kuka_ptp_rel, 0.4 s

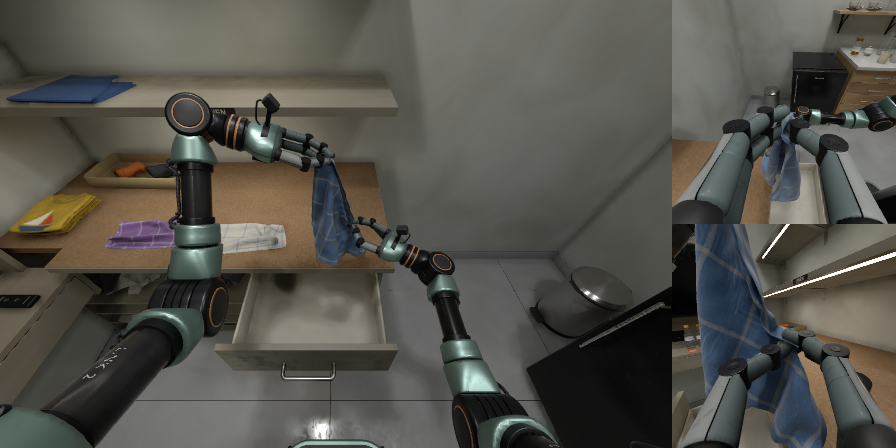R joints 15 2 77 102 -62 -3, 612 -46 997, 46 87 17, 88 -47 0, 0, tips 0 1 142, 12 6 148, -12 31 146. L joints 49 1 90 76 -103 46, 576 24 1227, 4 -94 -34, -100 -3 -3, 0, tips 0 4 146, 12 -2 147, -12 -2 147. Torso joints 726. Base. Head 0 45. Camera 136 0 1490, 70 0 -71, 0 -100 0

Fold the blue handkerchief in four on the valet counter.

R: PTP_REL {A1 -1.03, A2 -0.86, A3 0.84, A4 -0.72, A5 0.16, A6 -0.25}
R: GRIP(0.0)
